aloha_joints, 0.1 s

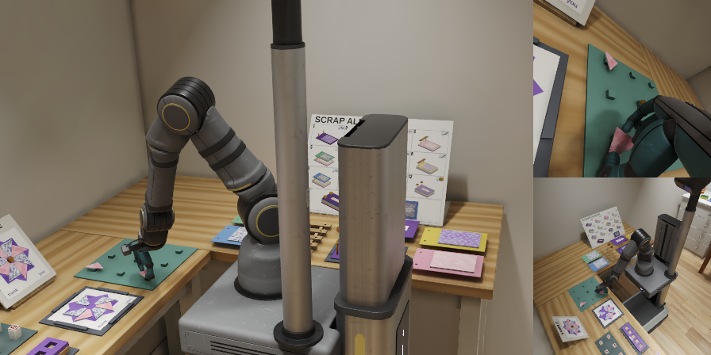R joints -36 25 -37 139 50 -12 -9, 415 -62 16, -1 0 -100, 79 -61 0, 19, tips 14 17 91, 14 60 92, 5 37 57. Torso joints 532. Base. Camera -411 1059 734, 38 -86 -34, -92 -39 -5
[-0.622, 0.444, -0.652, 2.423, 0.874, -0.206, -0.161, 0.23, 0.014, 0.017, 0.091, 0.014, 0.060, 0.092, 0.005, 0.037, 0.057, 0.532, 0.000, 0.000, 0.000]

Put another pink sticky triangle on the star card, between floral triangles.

[-0.552, 0.334, -0.590, 2.433, 0.684, -0.184, -0.205, 0.05, 0.014, 0.019, 0.090, 0.015, 0.054, 0.090, 0.005, 0.037, 0.055, 0.532, 0.000, 0.000, 0.000]
